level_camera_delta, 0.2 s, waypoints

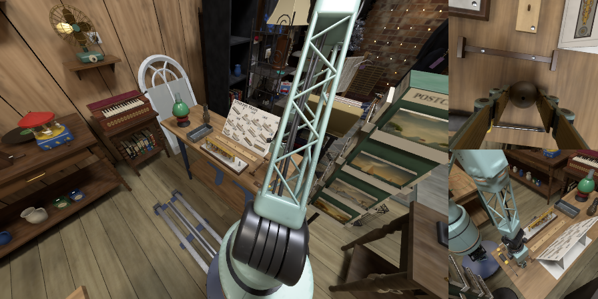R 328 792 635, 0 100 0, 67 0 74, 56. Base. Camera 1598, 0 70 71, 100 0 0

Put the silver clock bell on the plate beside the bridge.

R500471500500500500494 B500500500
